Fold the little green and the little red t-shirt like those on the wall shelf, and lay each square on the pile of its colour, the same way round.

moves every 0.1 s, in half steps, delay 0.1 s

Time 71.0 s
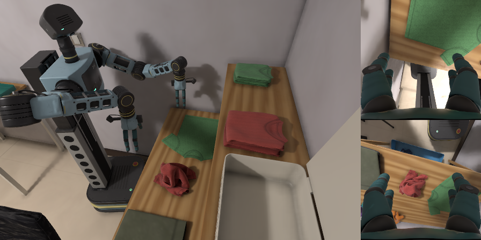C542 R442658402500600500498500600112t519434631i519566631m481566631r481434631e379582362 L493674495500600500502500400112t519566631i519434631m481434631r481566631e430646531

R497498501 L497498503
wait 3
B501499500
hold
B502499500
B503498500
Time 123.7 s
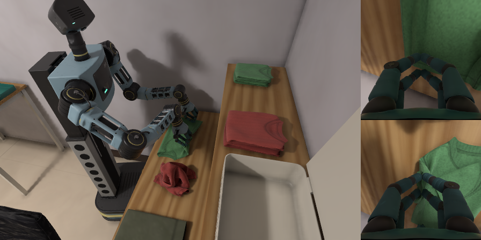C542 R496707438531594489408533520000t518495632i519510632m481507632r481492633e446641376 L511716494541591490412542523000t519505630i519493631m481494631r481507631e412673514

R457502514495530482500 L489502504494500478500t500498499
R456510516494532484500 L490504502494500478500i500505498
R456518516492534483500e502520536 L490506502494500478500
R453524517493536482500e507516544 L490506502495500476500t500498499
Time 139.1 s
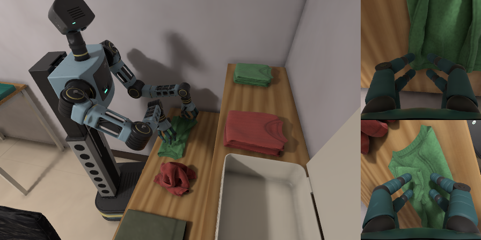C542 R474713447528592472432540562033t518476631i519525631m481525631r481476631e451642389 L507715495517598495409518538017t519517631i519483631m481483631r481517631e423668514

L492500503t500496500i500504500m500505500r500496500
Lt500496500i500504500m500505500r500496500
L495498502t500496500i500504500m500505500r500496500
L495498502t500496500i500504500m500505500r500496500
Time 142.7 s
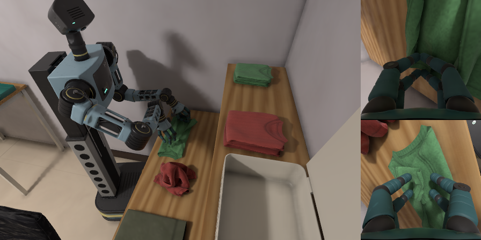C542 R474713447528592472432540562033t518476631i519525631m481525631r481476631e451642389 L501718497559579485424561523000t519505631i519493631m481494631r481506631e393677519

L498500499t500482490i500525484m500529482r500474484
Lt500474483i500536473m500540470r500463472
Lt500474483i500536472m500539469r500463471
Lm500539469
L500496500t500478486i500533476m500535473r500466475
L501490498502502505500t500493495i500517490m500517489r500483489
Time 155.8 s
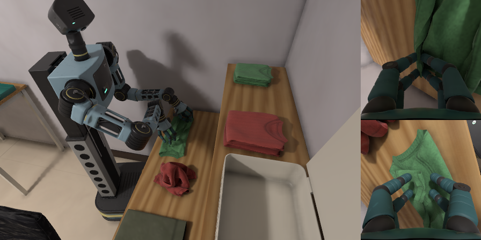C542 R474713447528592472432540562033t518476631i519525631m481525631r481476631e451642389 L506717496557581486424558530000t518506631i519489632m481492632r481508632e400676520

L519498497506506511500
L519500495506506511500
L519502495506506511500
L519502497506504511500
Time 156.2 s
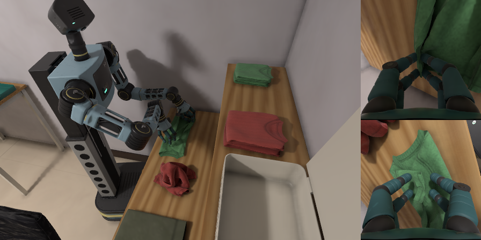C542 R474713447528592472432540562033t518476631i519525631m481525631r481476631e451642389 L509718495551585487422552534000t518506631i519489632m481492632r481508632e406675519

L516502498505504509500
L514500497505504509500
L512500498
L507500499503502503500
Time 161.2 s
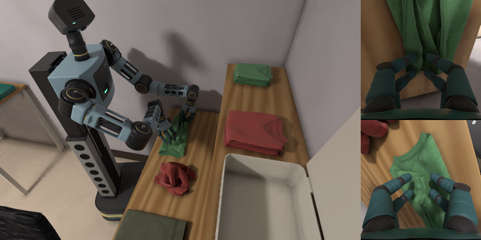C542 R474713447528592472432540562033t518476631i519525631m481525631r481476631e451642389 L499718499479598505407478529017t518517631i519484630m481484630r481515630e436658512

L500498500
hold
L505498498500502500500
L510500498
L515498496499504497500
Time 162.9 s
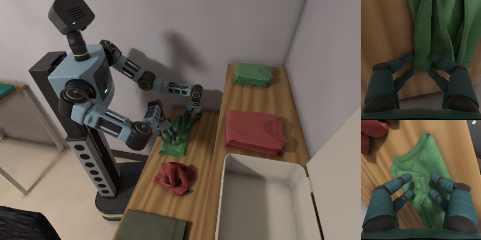C542 R474713447528592472432539562033t518476631i519525631m481525631r481476631e451642389 L509718497488599503407488534030t518523631i519477631m481477631r481523631e441653511

L498476499497500488500
L498470499497500486500
L496466498496500485500
L498466499496500485500
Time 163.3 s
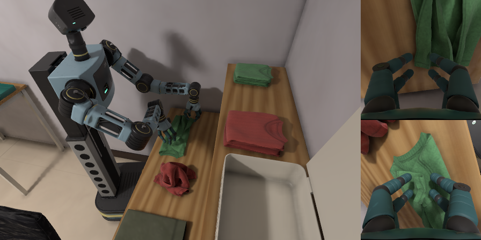C542 R474713447528592472432539562033t518476631i519525631m481525631r481476631e451642389 L510713496496600501406496535030t518523631i519477631m481477631r481523631e437658513

L498468499497500488500
L497474501498500490500
L496480500499500493500
hold
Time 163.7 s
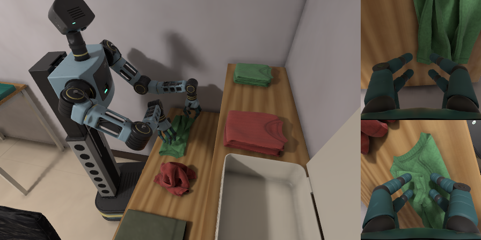C542 R474713447528592472432539562033t518476631i519525631m481525631r481476631e451642389 L510709496503600499406503535030t518523631i519477631m481477631r481523631e434661514

L498494499
hold
hold
R500498500502500501500
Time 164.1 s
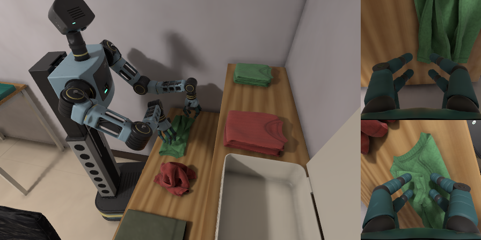C542 R474713447528592472432540562033t518476631i519525631m481525631r481476631e451642389 L510708496503600499406503535030t518523631i519477631m481477631r481523631e433661514

R503498499505500504500
R507496499509500508500
R512496497514502513500
R517494496519502517500
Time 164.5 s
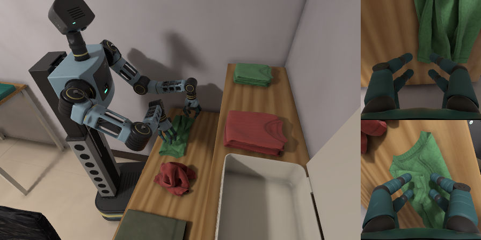C542 R475713447525594475431535563033t518476631i519525631m481525631r481476631e450642388 L510708496503600499406503535030t518523631i519477631m481477631r481523631e433661514

R520494498522502520500
R521494496525502524500
R524494495527502527500
R524494495529502528500
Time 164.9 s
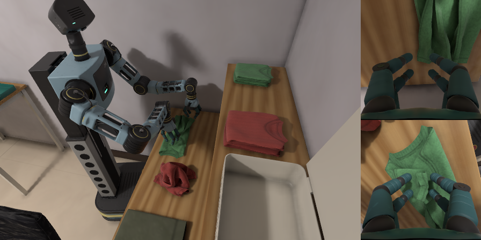C542 R479712446511599489428515568033t518476631i519525631m481524631r481476631e449640382 L510708496503600499406503535030t518523631i519477631m481477631r481523631e433661514

R524494495530502526500
R524496495528502525500
R522496494526502525500
R517498496525502522500
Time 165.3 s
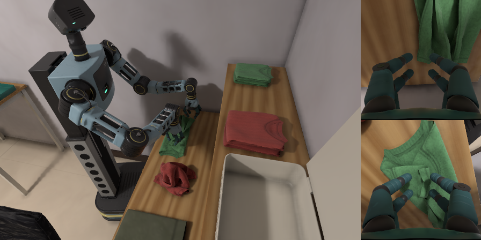C542 R483712446495600505428493569033t518476631i519525631m481524631r481476631e448640379 L510708496503600499406503535030t518523631i519477631m481477631r481523631e433661514

R511500496522502520500
R506506496519502517500
R503510497517502516500
R501518498516500513500
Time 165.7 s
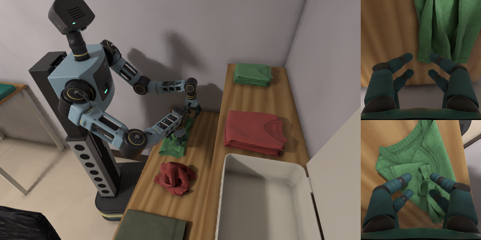C542 R484712446484597517431477568033t518476631i519525631m481524631r481476631e447641378 L510708496503600499406503535030t518523631i519477631m481477631r481523631e433661514

R501522498514500513500
R499522497510500511500
R498518499508500508500
R495510502
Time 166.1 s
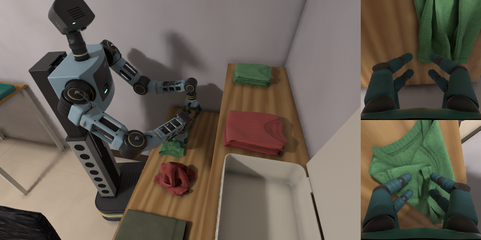C542 R485716445477594523433467566033t518476631i519525631m481524631r481476631e446643379 L510708496503600499406503535030t518523631i519477631m481477631r481523631e433661514

R492504508
R485500513
R481498518
R475498522
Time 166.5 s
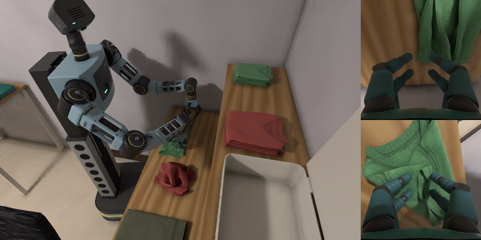C542 R483717447476594524433466566033t518476631i519525631m481524631r481476631e446644379 L510708496503600499406503535030t518523631i519477631m481477631r481523631e433661514

R474498526
R471498527
R471498527
R471498527
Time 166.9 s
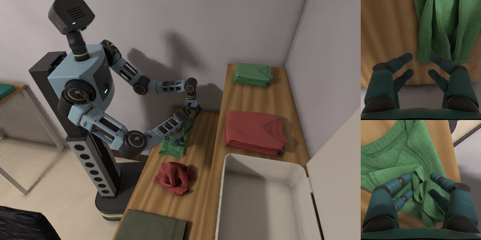C542 R479716451477594524433467566033t518476631i519525631m481524631r481476631e446645380 L510708496503600499406503535030t518523631i519477631m481477631r481523631e433661514

R471498527
R471498527
R470498528
R472498529
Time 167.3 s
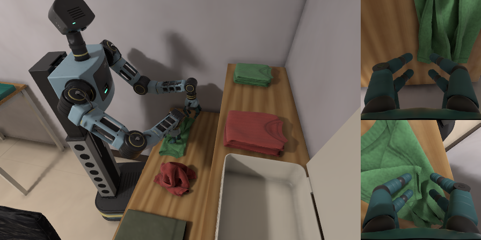C542 R474716456477594524433467566033t518476631i519525631m481524631r481476631e445646381 L510708496503600499406503535030t518523631i519477631m481477631r481523631e433661514

R473498527
R475498522
R480496515
R482488505498498499500
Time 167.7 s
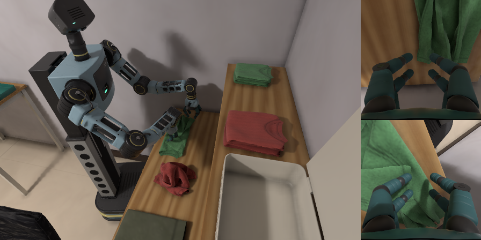C542 R470716460477594524433467566033t518476631i519525631m481524631r481476631e445647382 L510708496503600499406503535030t518523631i519477631m481477631r481523631e433661514

R485476495495496496500
R485460485491494490500
R484446478489492486500
R481438472487490485500
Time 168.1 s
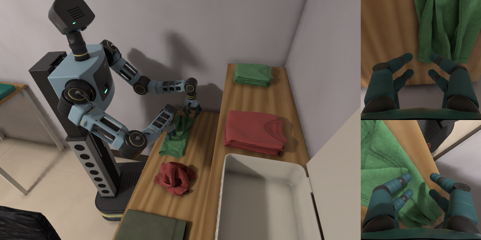C542 R468711458480596520429472565033t518476631i519525631m481524631r481476631e446644379 L510708496503600499406503535030t518523631i519477631m481477631r481523631e433661514

R482436471485490485500
R484446476488492488500
R489458480489494491500
R492472483493496495500
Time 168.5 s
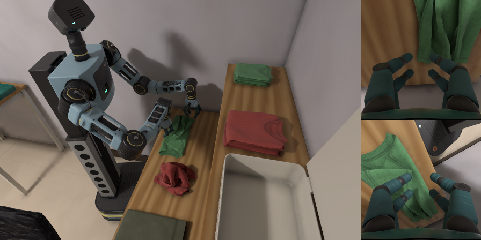C542 R466701453488599512424483563033t518476631i519525631m481524631r481476631e447640375 L510708496503600499406503535030t518523631i519477631m481477631r481523631e433661514

R492482483497496497500
R486486477498494499500
R483484464498494499500
R478480451496492498500
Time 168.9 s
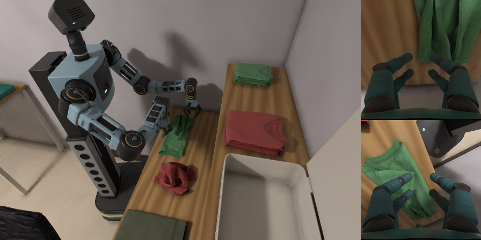C542 R464698449489599510422485561033t518476631i519525631m481524631r481476631e446638372 L510708496503600499406503535030t518523631i519477631m481477631r481523631e433661514

R473476441497492497500
R469472430497490497500
R466468422497488497500
R463464414497488497500
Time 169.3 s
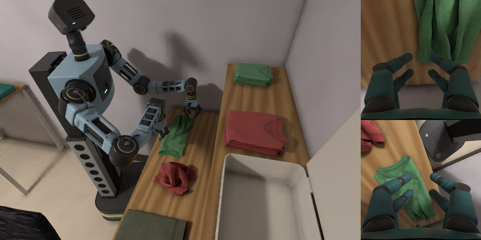C542 R459694438491599508419488557033t518476631i519525631m481524631r481476631e441634361 L510708496503600499406503535030t518523631i519477631m481477631r481523631e433661514

R459462408495486496500
R457462403495486496500
R456460400495486496500
R457460398495486496500
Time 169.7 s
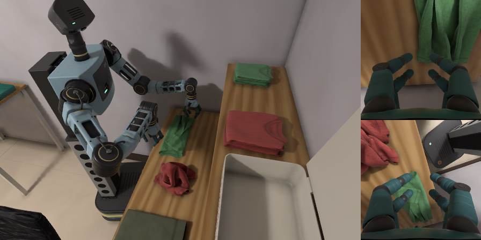C542 R453688422494600506414491551033t518476631i519525631m481524631r481476631e429627348 L510708496503600499406503535030t518523631i519477631m481477631r481523631e433661514

R457458398495486496500
R459462404495486496500
R471472431496488498500
R484486462
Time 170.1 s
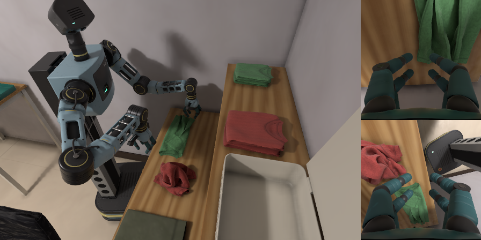C542 R447681406496600504410495544033t518476631i519525631m481524631r481476631e413617338 L510708496503600499406503535030t518523631i519477631m481477631r481523631e433661514

R495494487
hold
hold
hold
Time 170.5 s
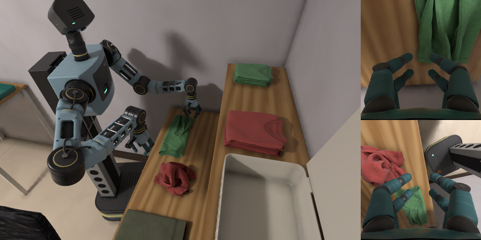C542 R446681404496600503410495543033t518476631i519525631m481524631r481476631e411616337 L510708496503600499406503535030t518523631i519477631m481477631r481523631e434661514

hold
L497498503
L497500507500498500500 B500499498
L495500515 B500499495
L495500522500496500500 B499498493
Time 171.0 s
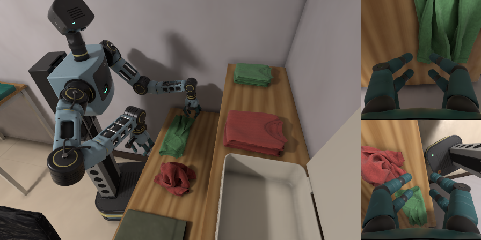C542 R446681404496600503410495543033t518476631i519525631m481524631r481476631e410616336 L510708496503600499406503535030t518523631i519477631m481477631r481523631e434661513

L494498530500496500500 B499498491
L493498536500494500500 B499497488
L492498543500492500500 B499496486
L492500549500492500500 B499496484
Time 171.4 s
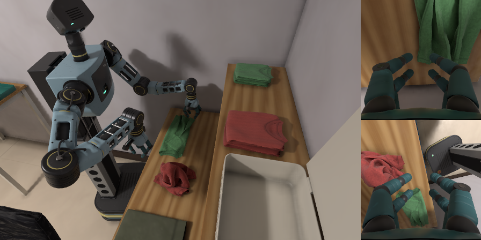C542 R444681400496600503411495546033t518476631i519525631m481524631r481476631e405616334 L510708495503600499406503535030t518523631i519477631m481477631r481523631e434662512

L490498552500492500500 B499496483
L489500561500490500500 B498495481
L487498564500490500500 B498494480
L486498568500488500500 B498494478
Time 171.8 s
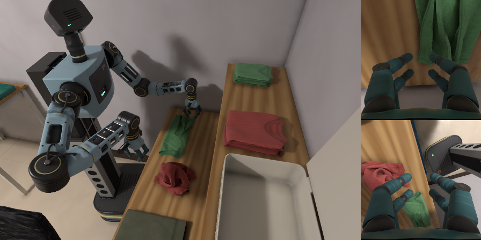C542 R440681395496600503414495551033t518476631i519525631m481524631r481476631e397616330 L510708495503600499406503535030t518523631i519477631m481477631r481523631e434664511

L485500570500488500500 B498495477
L488500573500488500500 B498495477
L487500575500488500500 B499494477
L487500575500488500500 B499493476
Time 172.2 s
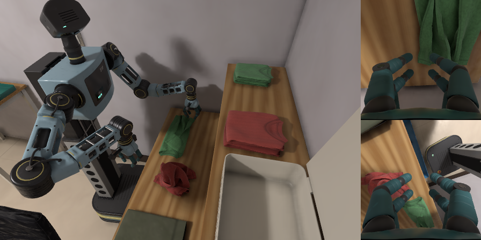C542 R434681388496600504418495557033t518476631i519525631m481524631r481476631e387616326 L510708495503600499406504535030t518523631i519477631m481477631r481523631e434666510

L488500573502488501500 B498494476
L488498573502488501500 B498494477
L485498574502488501500 B498494478
L487500571500488500500 B498494479
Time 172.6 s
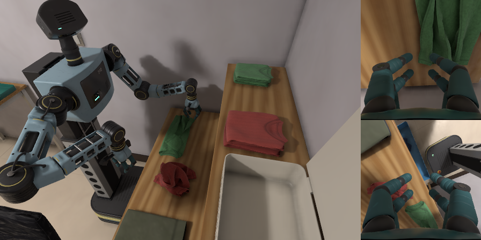C542 R428681381496600504422495562033t518476631i519525631m481524631r481476631e377616323 L510708495503600499406503535030t518523631i519477631m481477631r481523631e434668509

L488500567500488500500 B498495479
L488500562500490500500 B498495481
L490498559500490500500 B499496482
L490500552500492500500 B499496484
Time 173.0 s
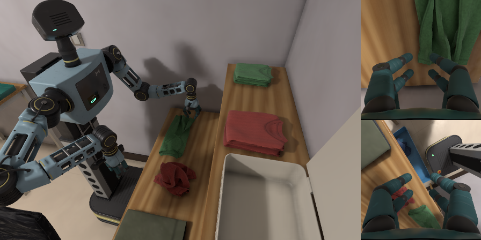C542 R422681375497600504426495567033t518476631i519525631m481524631r481476631e368616321 L509708495503600499406503535030t518523631i519477631m481477631r481523631e434669508

L493500547500492500500 B499496486
L493500541502494501500 B499497488
L494498534502494501500 B499498490
L495498526 B499498493
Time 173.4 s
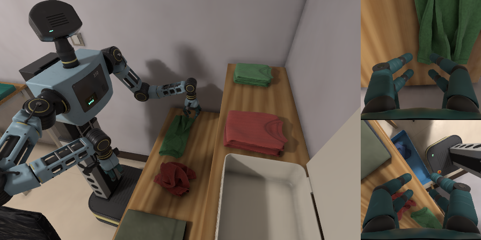C542 R418681372497600504429495570033t518476631i519525631m481524631r481476631e363616320 L510708496503600499406503535030t518523631i519477631m481477631r481523631e434669508

L496500520 B500499496
L497500512 B500499498
hold
hold
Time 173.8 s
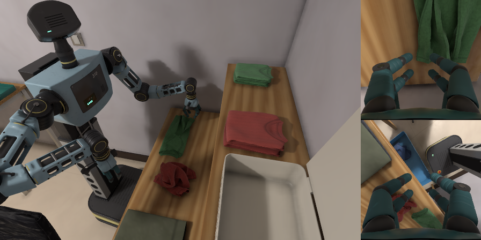C542 R417681371497600504429495571033t518476631i519525631m481524631r481476631e361616320 L509708497503600499406503534030t518523631i519477631m481477631r481523631e434669508

hold
R497498501 L497498501
R499488502e502488501 L499488502e503488499
R499470502e502472501 L499470502e503470499
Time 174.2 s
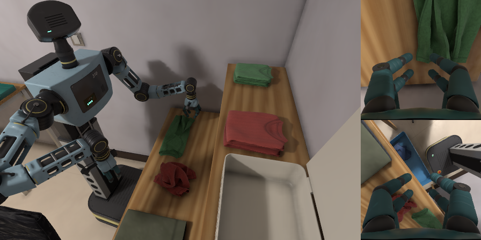C542 R417680371497600504429495571033t518476631i519525631m481524631r481476631e361616320 L509708497503600499406503534030t518523631i519477631m481477631r481523631e434669508

R499452502e502456501 L500452500e503454499
R497442501e500448500 L497442501e503446499
R497444501e500446500 L497444501e502444501
R497454501e502450501 L497454501e500450500
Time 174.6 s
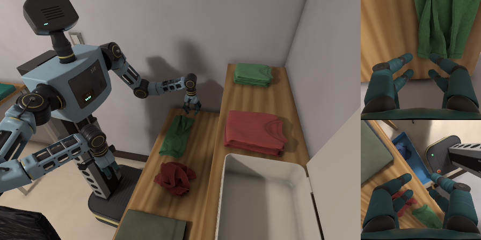C542 R417672371497600504429495571033t518476631i519525631m481524631r481476631e361608320 L509699497503600499406503534030t518523631i519477631m481477631r481523631e434661508

R497472501 L497472501e500466500
hold
hold
hold
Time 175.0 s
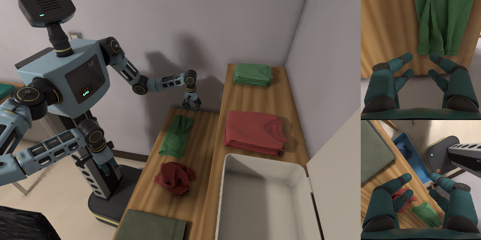C542 R417668371497600504429495571033t518476631i519525631m481524631r481476631e361603320 L509696497503600499406503534030t518523631i519477631m481477631r481523631e433657508

L496500498t500504500i500495500m500495500r500504500
L493504497501500503500t500506500i500494500m500494500r500506500
L491510492500500504500
L491514485501500507500m500497500
L494518480502500510500
